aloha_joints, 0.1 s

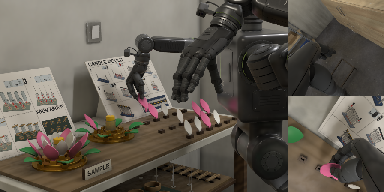R joints 109 101 -103 107 80 -87 51, 298 -527 123, -29 32 -90, 66 -62 -43, 0, tips 15 40 124, 23 53 125, 6 53 125, -10 41 57, -22 41 52. L joints 66 119 -27 136 97 -86 56, 242 423 317, 0 0 -100, -87 -50 0, 96, tips 15 12 123, 21 -106 124, 4 -106 125, -13 -107 122, -28 -104 102. Torso joints 314. Base. Camera 436 1410 504, -8 -98 -19, -100 8 -3
[1.146, 2.078, -0.478, 2.382, 1.693, -1.501, 0.983, 1.00, 0.015, 0.012, 0.123, 0.021, -0.106, 0.124, 0.004, -0.106, 0.125, -0.013, -0.107, 0.122, -0.028, -0.104, 0.102, 1.909, 1.768, -1.799, 1.874, 1.398, -1.511, 0.882, 0.00, 0.015, 0.040, 0.124, 0.023, 0.053, 0.125, 0.006, 0.053, 0.125, -0.010, 0.041, 0.057, -0.022, 0.041, 0.052, 0.314, 0.000, 0.000, 0.000]

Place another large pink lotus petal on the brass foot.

[1.146, 2.077, -0.478, 2.382, 1.692, -1.501, 0.983, 1.00, 0.015, 0.012, 0.123, 0.021, -0.106, 0.124, 0.004, -0.106, 0.125, -0.013, -0.107, 0.122, -0.028, -0.104, 0.102, 1.926, 1.754, -1.737, 1.865, 1.422, -1.590, 0.874, 0.00, 0.016, 0.050, 0.120, 0.022, 0.049, 0.123, 0.005, 0.049, 0.123, -0.011, 0.042, 0.057, -0.021, 0.041, 0.051, 0.314, 0.000, 0.000, 0.000]
